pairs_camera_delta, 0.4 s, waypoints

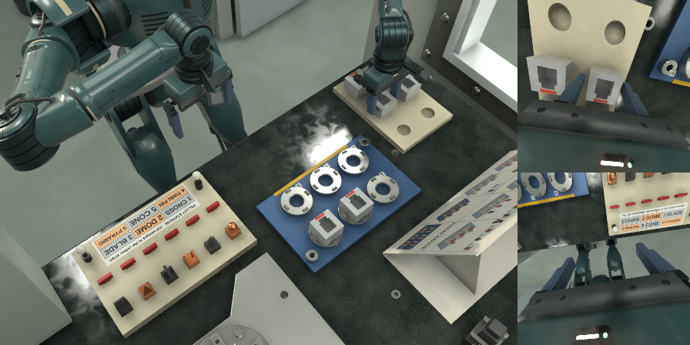R -108 -113 1052, 2 53 85, -74 58 -34, 110. L 302 -172 1326, 8 59 81, -79 53 -31, 66. Base. Camera 1085, -2 -53 -85

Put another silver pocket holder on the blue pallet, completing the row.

L: position x=+0 y=+0 z=+0 grip=-25 | base forward=+0 left=+0 turn_left=+0.0
